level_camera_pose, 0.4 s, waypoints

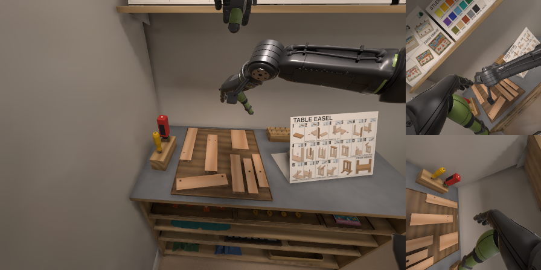R 115 266 513, 31 88 35, -69 -4 73, 96, tips 15 -12 123, 21 106 124, 4 106 125, -13 107 122, -28 104 102. L 55 15 309, 0 100 0, -25 0 -97, 96, tips 15 12 123, 21 -106 124, 4 -106 125, -13 -107 122, -28 -104 102. Base. Head -13 38. Camera 636, 0 61 79, 100 0 0
R529567378531588535431496573096t500500500i500500500m500500500r500500500l500500500 L514504327500600500475500403096t500500500i500500500m500500500r500500500l500500500 B500500500 E500500

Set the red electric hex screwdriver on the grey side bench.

R503581392548571551423507563096
